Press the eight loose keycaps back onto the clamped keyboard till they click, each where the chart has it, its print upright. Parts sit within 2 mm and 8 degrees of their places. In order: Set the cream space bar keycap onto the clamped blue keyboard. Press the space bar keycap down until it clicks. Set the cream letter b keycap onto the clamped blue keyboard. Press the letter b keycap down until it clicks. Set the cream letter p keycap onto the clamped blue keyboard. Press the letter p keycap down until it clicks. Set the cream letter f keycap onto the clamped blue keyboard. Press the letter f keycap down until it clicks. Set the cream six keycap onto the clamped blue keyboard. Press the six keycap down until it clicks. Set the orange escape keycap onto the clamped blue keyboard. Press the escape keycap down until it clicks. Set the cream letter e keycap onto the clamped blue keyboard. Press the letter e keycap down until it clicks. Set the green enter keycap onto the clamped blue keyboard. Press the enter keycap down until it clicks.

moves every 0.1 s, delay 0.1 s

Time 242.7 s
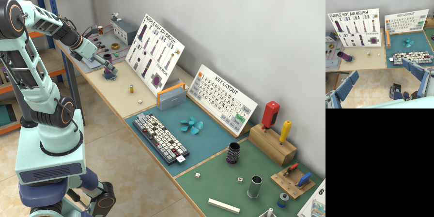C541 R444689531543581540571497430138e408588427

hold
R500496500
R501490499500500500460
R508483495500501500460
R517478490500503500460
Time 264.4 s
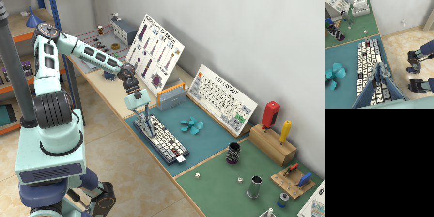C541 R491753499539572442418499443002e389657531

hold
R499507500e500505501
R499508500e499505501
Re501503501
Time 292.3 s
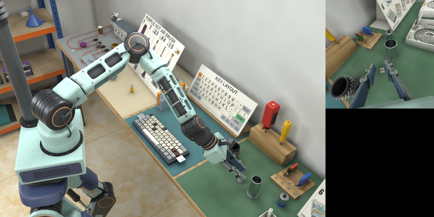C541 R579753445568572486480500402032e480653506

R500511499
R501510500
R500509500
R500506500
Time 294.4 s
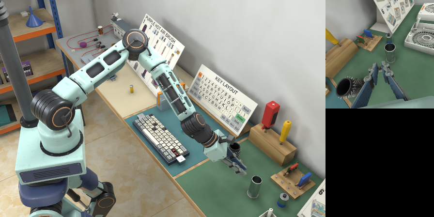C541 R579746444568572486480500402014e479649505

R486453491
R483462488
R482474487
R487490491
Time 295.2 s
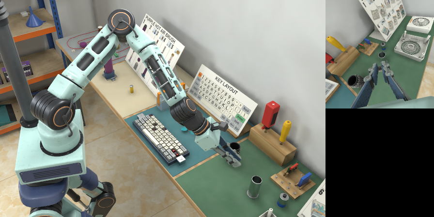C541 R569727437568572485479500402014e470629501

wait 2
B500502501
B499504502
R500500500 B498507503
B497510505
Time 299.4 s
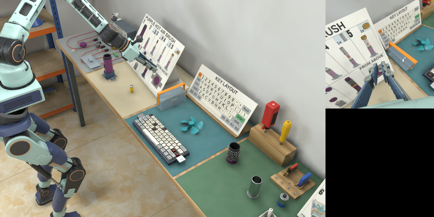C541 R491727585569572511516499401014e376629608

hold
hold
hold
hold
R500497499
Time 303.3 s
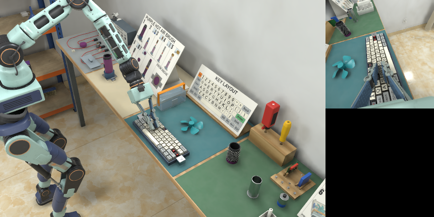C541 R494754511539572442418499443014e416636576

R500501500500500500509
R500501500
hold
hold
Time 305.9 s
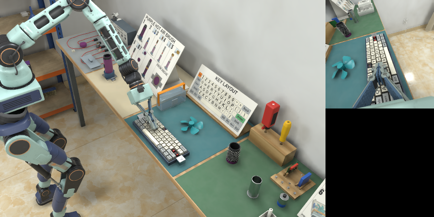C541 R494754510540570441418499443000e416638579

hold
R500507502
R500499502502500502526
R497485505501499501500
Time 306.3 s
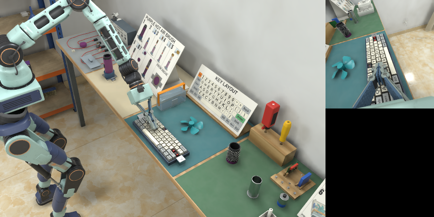C541 R494754510540570441418499443000e416638579

R494470509501498500500
R487460518500496500500e473464505
R480458526500494500500
R474462535500491500500
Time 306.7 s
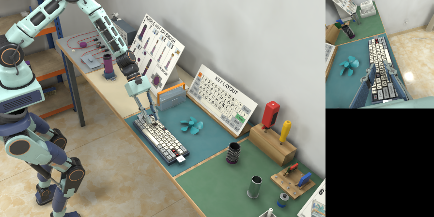C541 R491743515541571443420499440032e409627578

R469469540499490500500
R466477544499490500500
R465483547499490500500
R465487547499489500500
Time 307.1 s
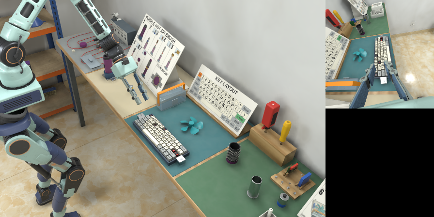C541 R478729531550571450429499429032e388613586

R464491548499488499500
R464495548499489499500
R463497549499489500500
R464499547499489500500
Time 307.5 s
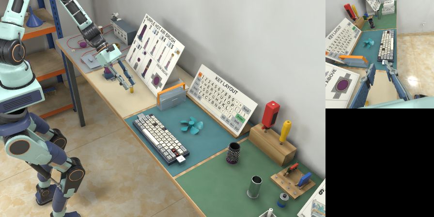C541 R462724552559569459443500418032e366608593

R464501548500488500500
R464502549500488500500e462495499
R464502549500488500500e466495497
R464501549500488499500e471494493
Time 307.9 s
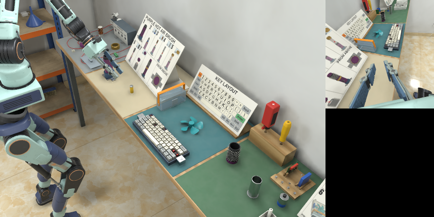C541 R446724573566569470458500409032e348604593

R465501547500488499500e475495491
R465501548500488500500e478496491
R465501548500488500500
R465500548500488500500
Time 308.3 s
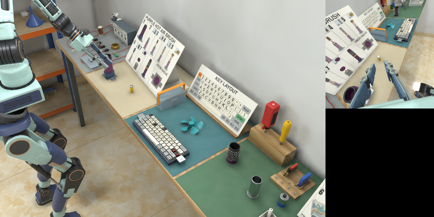C541 R430724594571568482476500403032e337602589

R465500548500488499500
R465500549500488499500
R466501548500488500500
R465501548500488500500
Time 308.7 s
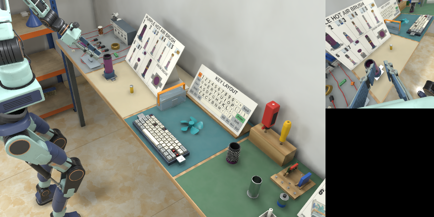C541 R415724615574567495494500400032e329602587

R465500547500488499500e484506502
R466500548500488499500e483507503
R466501548501488500500e486507504
R466501549501487500500
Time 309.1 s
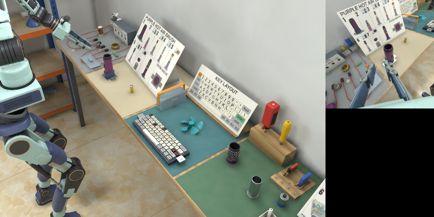C541 R399724635575566508512499401032e323604588

R466503548500487499500
R466505548501488499500
R466508548501488500500
R466513547501487500500
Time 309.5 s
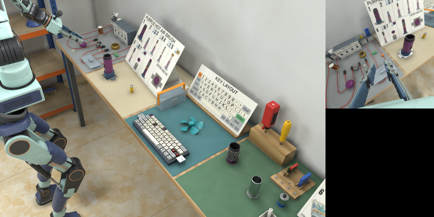C541 R384726656573565522529499404032e318608592

R467518546501488499500e483523517
R469524544501489499500e481528519
R472530539501489500500e483531520
R479534530501491500500e484532519
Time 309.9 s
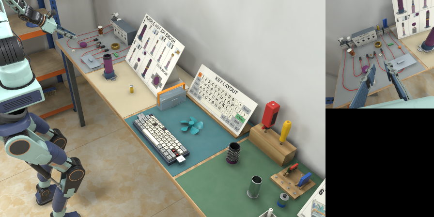C541 R370733676569564534545499411032e312618600

R485534521501494500500e486531516
R491529512e489526512
R496523505500498500500
R499516502
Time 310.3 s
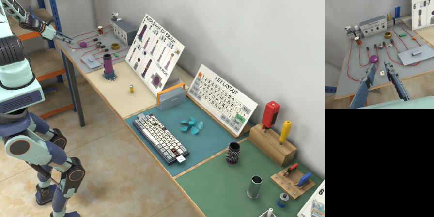C541 R363748686566564540552499415032e306631607

R500510501
hold
hold
hold
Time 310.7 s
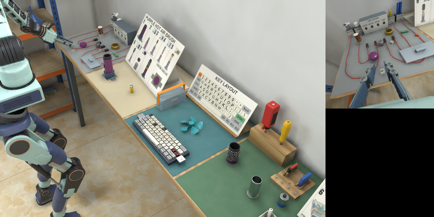C541 R362752687565564541553499415032e305635609

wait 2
R501504499
R501508499501499501500
R501510499
R500509499
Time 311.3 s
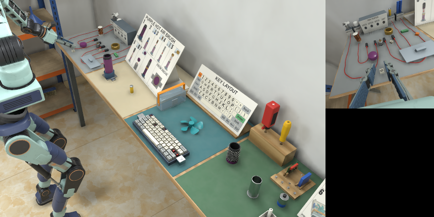C541 R363754686565564541554500416032e304637609

R500510500
R500510500
R500507500
R500504500
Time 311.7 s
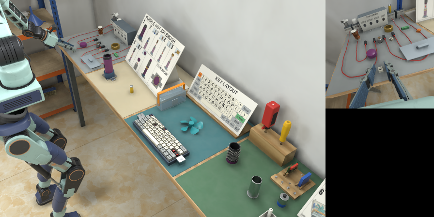C541 R363758686564564542554501416032e302640610

hold
R500501500
hold
R500500500500500500475
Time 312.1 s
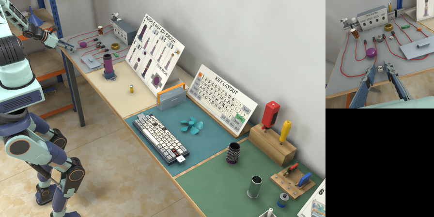C541 R363759686564564542554501416032e302641610

hold
hold
hold
hold
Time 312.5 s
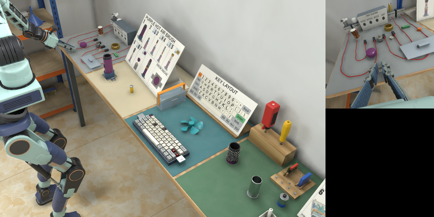C541 R363759686564564542554501416015e302641610

hold
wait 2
R500497500
R500491499
R501481498
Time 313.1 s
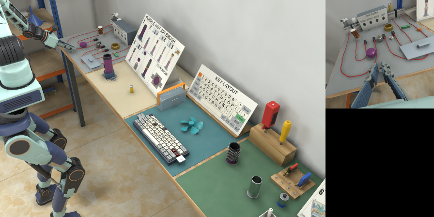C541 R363759686564564542554501416014e302641610

R502472497
R507463491500502500500
R513456485500504500500
R519455477499507500500e517461479
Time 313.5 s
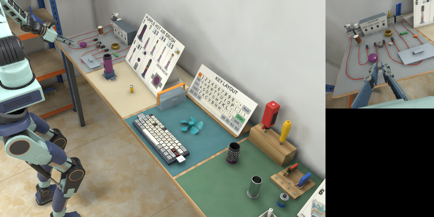C541 R364747684564564542554501416014e305630606

R524456469499509500500
R529463463500510500500
R533470459500511499500
R536476456499512499500
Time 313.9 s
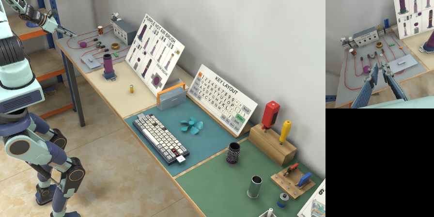C541 R374729672568565534544501410014e313613595

R536481455499512500500
R538486454500513500500
R537490453500513499500e511488488
R537494453499513499500e510491491
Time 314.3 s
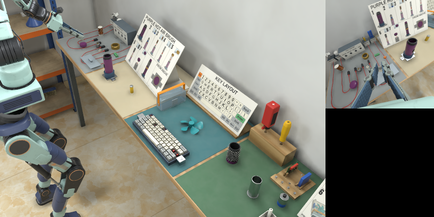C541 R390720653573565522528501404014e321604587

R537497453499513500500e511493494
R538499453499513500500
R537500453500512500500
R538500453500512499500
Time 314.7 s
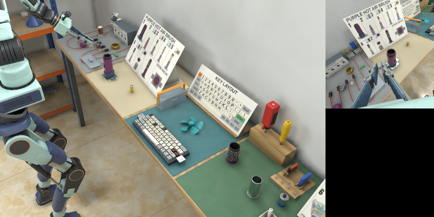C541 R406718632576565508509500400014e326600584

R538500453499512500500
R537500453499512500500
R537500453500512500500e512502506
R537500453500512500500
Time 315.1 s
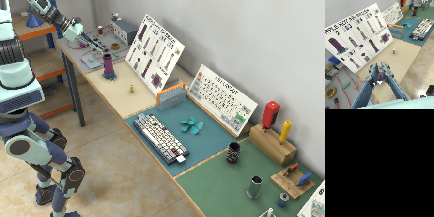C541 R423718611576565494492500400014e333599584

R538500453500513499500
R538500453500513499500
R538499453499512500500
R538499453500512500500
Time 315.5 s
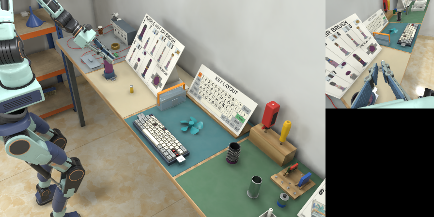C541 R440718591574564480473500404014e340601588

R538500452500512500500
R538500452500512499500
R539499453500511499500
R539499454500511499500
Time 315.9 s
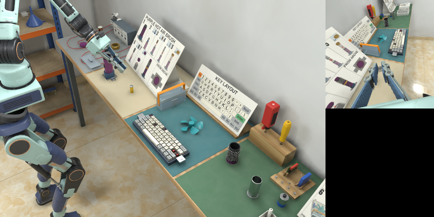C541 R456718570568565466456500410014e353604593

R538499453500512500500
R538501453500512500500
R539503453500512500500
R539506454500511499500
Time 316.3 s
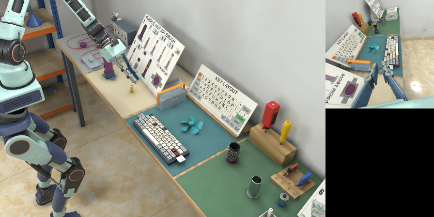C541 R473719550561565454440500420014e372608591

R538510455500511499500
R538515455500511499500
R537521457500510500500
R534528460500509500500
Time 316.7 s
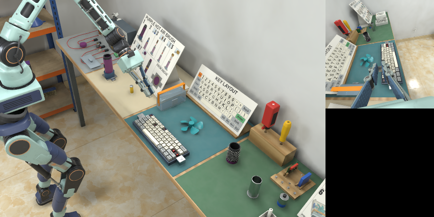C541 R490723529552564444427500432014e394616584

R530535464500508499500
R522537474500506499500
R515536485500504499500
R509531493e516531505
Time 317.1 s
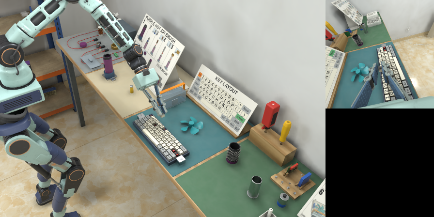C541 R503738513544564437418499443014e412631577

R504525498e509524508
R501516500e505515505
R501510501500500500500e502509503
hold
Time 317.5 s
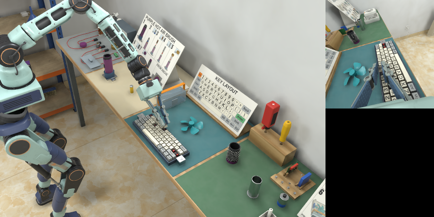C541 R505749511543564436417500444014e417641579

R500501501
hold
hold
hold
R498503501501500500500
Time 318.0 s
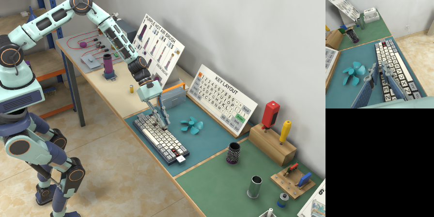C541 R505750511543564436417500444014e418642579

R497506502
R498508502501500501500
R499508501
R500506500
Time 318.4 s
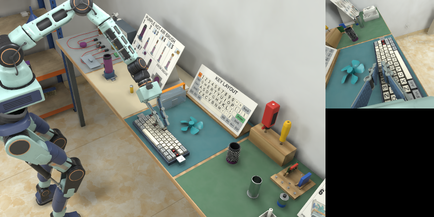C541 R504752512542565437417500444014e418643579

R500504500
R500502500
R500501500500500500510
hold
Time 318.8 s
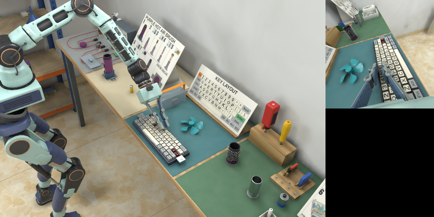C541 R504754512542565437417500444014e418644579

R500500500
hold
hold
R500498500
R500496500
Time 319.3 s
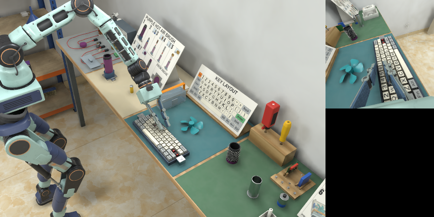C541 R504754512542565437417500444024e418644579

R500496500
R500497500
hold
hold
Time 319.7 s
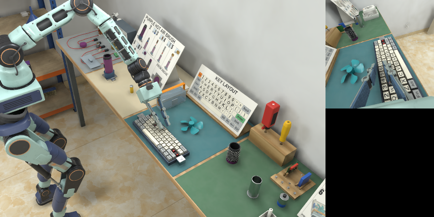C541 R504752512542565437417500444025e418643579

hold
R500501498500500500483
R500502498
R500502498
R500502499
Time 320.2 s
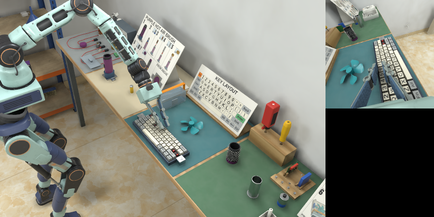C541 R504753511542565437417500444012e418643579

R500503500
R500504501
R500504501
R500505500501500500497
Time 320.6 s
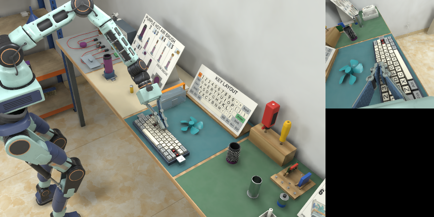C541 R504754511542565437417500444004e419644579

R500508501
R500511501
R500513502
R500514502
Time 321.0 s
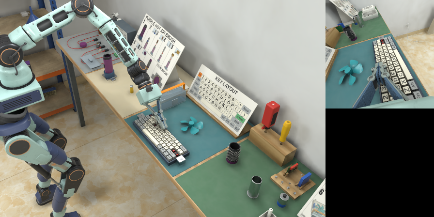C541 R504754511543565437417501444000e419645579

R500514502501499501500
hold
hold
R500507502
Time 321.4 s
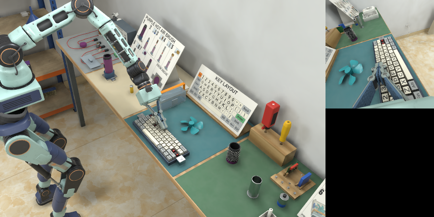C541 R504754511543564436417501444000e419647581

R500499502502500502526
R498484504
R496468508501499500500
R492455516500497500500
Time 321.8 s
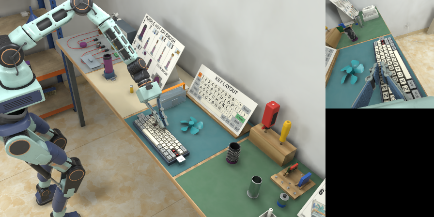C541 R504750512543565437417500444016e418642579

R487451524500496501500
R481454534501496501500
R477461542501495501500
R474470549500494501500
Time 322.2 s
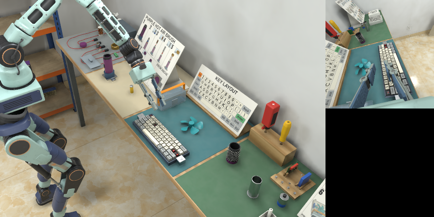C541 R497730524546566441421501439032e406624579

R472478553500494501500e461475514
R471485554500493501500
R471491555500493501500
R471496556501493501500
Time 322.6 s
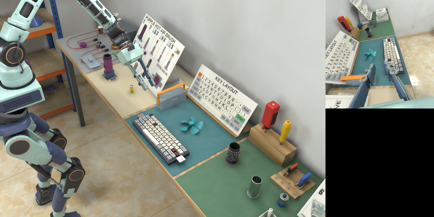C541 R485721546552567447428500430032e389612584

R470499557501493501500
R470500556500493501500
R470501556500493501500
R471500556501493501500
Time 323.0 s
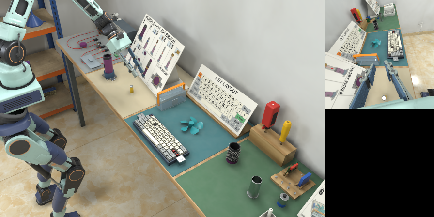C541 R472720571557568453436500423032e376607587

R471500556501493502500
R471500556501493502500
R471500556501493501500
R471500556501492501500e482503511
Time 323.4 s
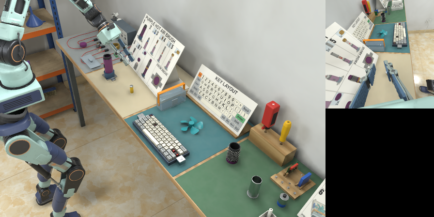C541 R459720595561569461445501417032e368606590

R471501556500492501500
R471501556500492501500
R471501555501493501500
R471504555501493501500
